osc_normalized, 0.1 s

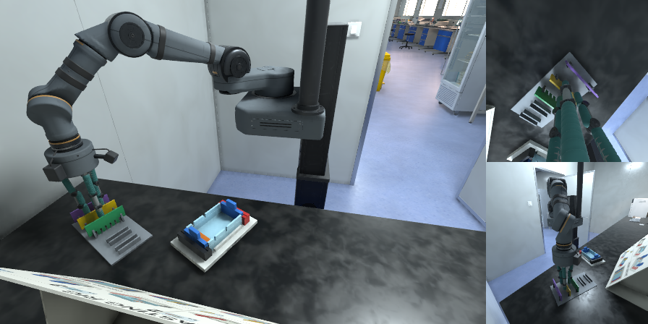R 489 451 54, 0 0 -100, 92 -40 0, 30. Base. Camera -61 855 505, 24 -83 -51, -97 -25 -4

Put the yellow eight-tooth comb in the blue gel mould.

[-0.006, 0.001, -0.012, 0.000, 0.000, 0.000, 0.53, 0.000, 0.000, 0.000]
